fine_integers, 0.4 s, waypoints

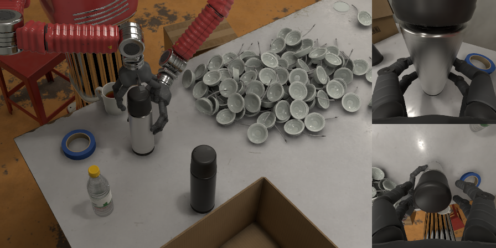R 525 -87 240, -1 0 -100, -22 -98 0, 86, tips 18 -51 146, 18 51 146, -18 50 147, -18 -51 146. L 523 -80 109, 48 -79 -37, -86 -51 0, 65, tips 19 39 146, 18 -42 147, -18 -40 146, -18 37 145. Camera 1494 -514 1402, -54 33 -78, 54 84 -1
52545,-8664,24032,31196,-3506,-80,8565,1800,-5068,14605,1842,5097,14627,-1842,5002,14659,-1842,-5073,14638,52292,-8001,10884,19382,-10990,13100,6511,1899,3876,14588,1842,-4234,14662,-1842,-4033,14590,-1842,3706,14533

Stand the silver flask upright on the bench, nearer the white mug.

52585,-8623,26907,31197,-3504,-80,8519,1801,-5072,14607,1842,5148,14588,-1842,5072,14642,-1842,-5075,14644,52196,-7930,10607,19404,-10970,13062,5015,1843,458,13555,2042,866,12664,-1642,767,12789,-1642,-789,12832
